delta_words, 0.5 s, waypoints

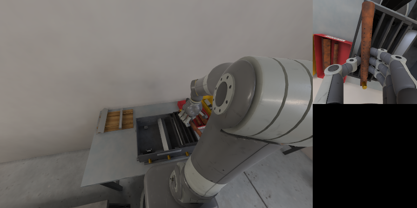R 224 594 425, 2 100 1, -90 3 -44, 19, tips 0 -21 175, 30 20 178, 0 20 178, -30 20 178. Base. Camera 789, 0 72 70, 100 0 0

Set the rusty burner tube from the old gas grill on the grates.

R right 2 tipaway 0 close 15t500523489i500486494m500486495r500485494 B500500500
